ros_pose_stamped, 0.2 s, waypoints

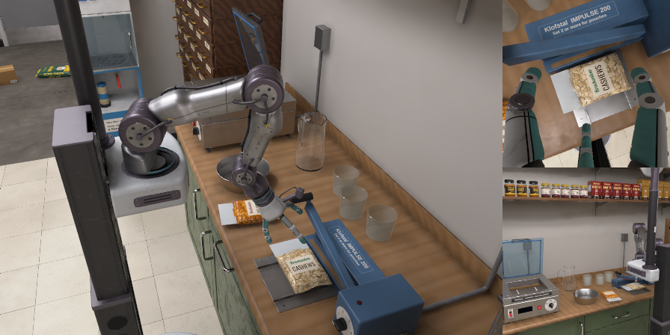R 397 -125 144, 51 -19 -84, -69 -67 -27, 119, tips 0 -69 123, 59 34 123, -59 34 123. Camera 0 -934 939, 28 79 -55, 94 -33 0
pose: {position: {x: 0.3975, y: -0.1252, z: 0.1435}, orientation: {x: -0.867, y: 0.408, z: -0.284, w: 0.023}}
gripper: {position: 0.1193}
thumb: {thumb_x: 0.0000, thumb_y: -0.0686, thumb_z: 0.1232}
index: {index_x: 0.0592, index_y: 0.0342, index_z: 0.1233}
middle: {middle_x: -0.0592, middle_y: 0.0342, middle_z: 0.1233}

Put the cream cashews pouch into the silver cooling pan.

pose: {position: {x: 0.3950, y: -0.1280, z: 0.1371}, orientation: {x: -0.863, y: 0.417, z: -0.283, w: 0.025}}
